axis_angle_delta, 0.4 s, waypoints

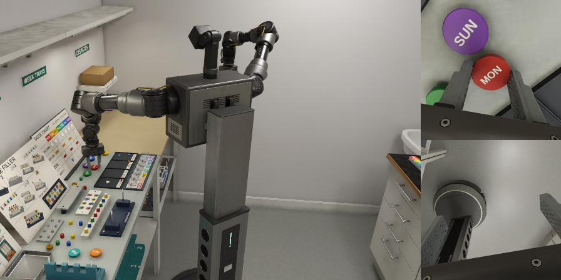R 484 -446 1287, 0 0 -100, 0 -100 0, 110. L 564 372 921, 0 0 -100, -13 -99 0, 42. Base. Camera -1284 973 1932, 73 -55 -41, -58 -81 5

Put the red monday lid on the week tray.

right position: 0.0 0.0 0.0
left position: -0.1 -0.3 2.4; gripper: 3.2
base: 0.0 0.0 0.0
